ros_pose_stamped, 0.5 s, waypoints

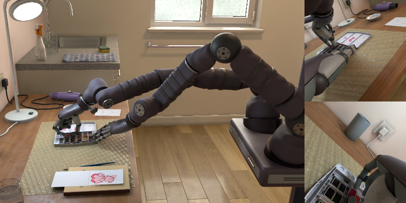R 915 -95 15, 17 -3 -99, 97 20 16, 5, tips 16 27 121, 17 57 123, 7 37 68, -9 35 60, -22 34 54. L 673 -65 -1, -4 -27 -96, -95 32 -5, 32, tips 61 -118 83, 27 -159 110, 4 -171 117, -18 -161 111, -41 -137 95. Camera 609 1189 653, -4 -94 -35, -100 3 2
right_pose: {position: {x: 0.9152, y: -0.0951, z: 0.0149}, orientation: {x: 0.629, y: 0.772, z: 0.041, w: 0.075}}
right_gripper: {position: 0.0050}
right_thumb: {thumb_x: 0.0162, thumb_y: 0.0268, thumb_z: 0.1214}
right_index: {index_x: 0.0169, index_y: 0.0565, index_z: 0.1228}
right_middle: {middle_x: 0.0067, middle_y: 0.0369, middle_z: 0.0681}
right_ring: {ring_x: -0.0091, ring_y: 0.0353, ring_z: 0.0596}
right_little: {little_x: -0.0222, little_y: 0.0342, little_z: 0.0538}
left_pose: {position: {x: 0.6731, y: -0.0649, z: -0.0009}, orientation: {x: 0.576, y: -0.806, z: 0.100, w: 0.095}}
left_gripper: {position: 0.0318}
left_thumb: {thumb_x: 0.0612, thumb_y: -0.1181, thumb_z: 0.0828}
left_index: {index_x: 0.0268, index_y: -0.1594, index_z: 0.1096}
left_middle: {middle_x: 0.0042, middle_y: -0.1705, middle_z: 0.1165}
left_ring: {ring_x: -0.0182, ring_y: -0.1614, ring_z: 0.1107}
left_little: {little_x: -0.0414, little_y: -0.1371, little_z: 0.0955}

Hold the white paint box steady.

right_pose: {position: {x: 0.9153, y: -0.0943, z: 0.0174}, orientation: {x: 0.629, y: 0.772, z: 0.042, w: 0.075}}
right_gripper: {position: 0.0077}
right_thumb: {thumb_x: 0.0162, thumb_y: 0.0252, thumb_z: 0.1216}
right_index: {index_x: 0.0170, index_y: 0.0584, index_z: 0.1229}
right_middle: {middle_x: 0.0067, middle_y: 0.0370, middle_z: 0.0681}
right_little: {little_x: -0.0222, little_y: 0.0337, little_z: 0.0546}
left_pose: {position: {x: 0.6719, y: -0.0645, z: -0.0039}, orientation: {x: 0.577, y: -0.805, z: 0.093, w: 0.103}}
left_gripper: {position: 0.0310}
left_thumb: {thumb_x: 0.0617, thumb_y: -0.1178, thumb_z: 0.0822}
left_index: {index_x: 0.0267, index_y: -0.1588, index_z: 0.1102}
left_middle: {middle_x: 0.0041, middle_y: -0.1688, middle_z: 0.1175}
left_ring: {ring_x: -0.0193, ring_y: -0.1596, ring_z: 0.1127}
left_little: {little_x: -0.0416, little_y: -0.1385, little_z: 0.0942}
